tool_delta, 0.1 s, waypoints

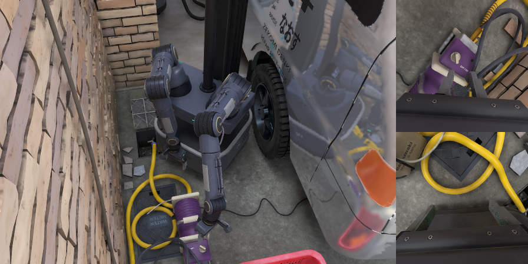R -113 1445 1004, 0 100 0, -83 0 55, 110. L 30 1371 565, -19 96 -19, -64 -27 -72, 32. Camera 1629, 0 77 64, 100 -1 0

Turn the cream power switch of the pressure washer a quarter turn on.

R500500499500500500500 L503501509509501495500
